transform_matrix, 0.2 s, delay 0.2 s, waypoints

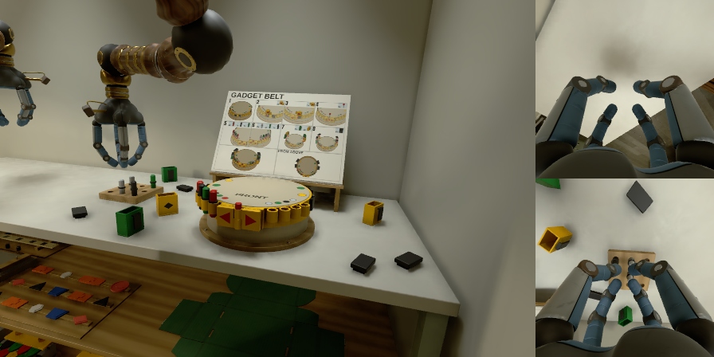R 576 28 127, -2 -1 -100, 69 72 -2, 24, tips 0 -22 179, 22 0 179, 0 22 179, -21 0 178. L 641 520 215, 0 0 -100, 0 -100 0, 50, tips 0 35 179, 34 0 178, 0 -35 179, -35 0 179. Base. Camera -138 -578 303, 95 21 -25, 23 -97 4
right matrix: -0.720 0.694 -0.021 0.576 0.694 0.720 -0.014 0.028 0.005 -0.025 -1.000 0.127; gripper: 0.024; thumb: 0.000 -0.022 0.179; index: 0.022 0.000 0.179; middle: 0.000 0.022 0.179; ring: -0.021 0.000 0.178
left matrix: 1.000 0.000 -0.002 0.641 0.000 -1.000 -0.001 0.520 -0.002 0.001 -1.000 0.215; gripper: 0.050; thumb: 0.000 0.035 0.179; index: 0.034 0.000 0.178; middle: 0.000 -0.035 0.179; ring: -0.035 0.000 0.179
base: 0.000 0.000 0.000

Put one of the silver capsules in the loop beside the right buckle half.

right matrix: -0.700 0.714 -0.005 0.584 0.714 0.700 -0.006 0.047 -0.001 -0.008 -1.000 0.111; thumb: 0.000 -0.021 0.178; index: 0.021 0.000 0.179; ring: -0.020 0.000 0.179
left matrix: 1.000 0.000 -0.001 0.640 0.000 -1.000 -0.001 0.519 -0.001 0.001 -1.000 0.216; index: 0.035 0.000 0.178; middle: 0.000 -0.035 0.178; ring: -0.035 0.000 0.178
base: 0.000 0.001 0.000
